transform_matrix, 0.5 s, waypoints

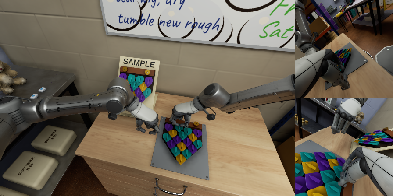R 567 -105 48, -9 2 -100, 21 98 0, 0, tips 18 39 122, 20 57 123, 7 49 67, -11 47 59. L 485 41 94, 0 0 -100, 15 99 0, 5, tips 17 -36 122, 18 -67 124, 7 -47 80, -11 -44 71. Base. Camera 138 7 636, 72 7 -69, 9 -100 0
right matrix: -0.972 0.214 -0.094 0.567 0.213 0.977 0.016 -0.105 0.095 -0.004 -0.995 0.048; gripper: 0.000; thumb: 0.018 0.039 0.122; index: 0.020 0.057 0.123; middle: 0.007 0.049 0.067; ring: -0.011 0.047 0.059
left matrix: -0.989 0.147 -0.002 0.485 0.147 0.989 -0.001 0.041 0.002 -0.001 -1.000 0.094; gripper: 0.005; thumb: 0.017 -0.036 0.122; index: 0.018 -0.067 0.124; middle: 0.007 -0.047 0.080; ring: -0.011 -0.044 0.071
base: 0.000 0.000 0.000

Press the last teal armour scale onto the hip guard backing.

right matrix: -0.972 0.214 -0.093 0.567 0.213 0.977 0.016 -0.106 0.095 -0.004 -0.996 0.048; thumb: 0.019 0.048 0.118; index: 0.021 0.047 0.118; middle: 0.007 0.049 0.068; ring: -0.012 0.046 0.060
left matrix: -0.989 0.147 -0.002 0.485 0.147 0.989 0.000 0.041 0.002 -0.001 -1.000 0.093; thumb: 0.018 -0.036 0.122; index: 0.018 -0.066 0.124; ring: -0.011 -0.044 0.070
